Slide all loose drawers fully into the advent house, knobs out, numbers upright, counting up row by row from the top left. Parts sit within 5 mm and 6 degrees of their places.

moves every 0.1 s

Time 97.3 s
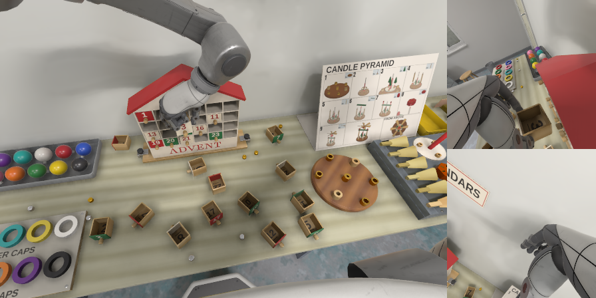C553 R556520375500600500482500598104t509490633i525612635m507613635r489613631e621522317 L472606352495599515593499536026t514479634i516423635m507451567r489453560e438510319

L497499509t497485497
L498499508t497485497i502515497
L498499506t497485497
L499499503501501500500t497485497
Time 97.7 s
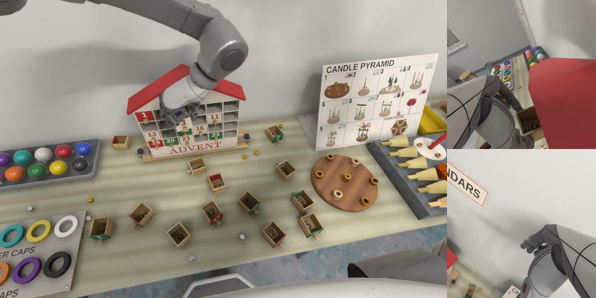C553 R556520375500600500482500598104t509490633i525612635m507613635r489613631e621522317 L472606355496599515593499536026t514479634i516424635m507451567r489453560e438511320

L499497501t497485497
L499497500503503501500t497485497
L498499500506506502500t497485497
L497502499509509502500t497485497
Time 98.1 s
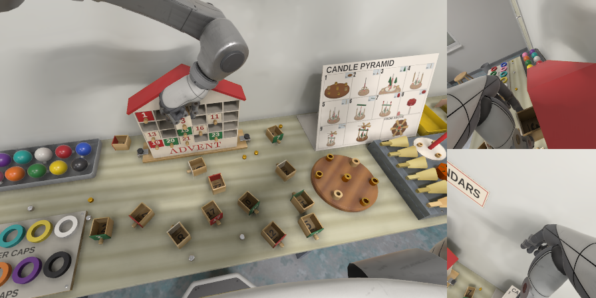C553 R556520375500600500482500598104t509490633i525612635m507613635r489613631e621521317 L471606356495598519595499532026t514479634i516424635m507451567r489453560e439510319

L496503499510510502500t497485497
L495502500509509502500t497485497
L495502503506506502500t497485497
L495502507504503501500t497485497
